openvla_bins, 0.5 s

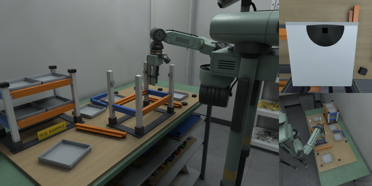R 79 -66 1104, -5 93 36, 60 -26 76, 30. Base. Camera 461, -1 -95 -31

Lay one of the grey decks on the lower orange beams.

183 113 151 126 128 127 71 128 128 128
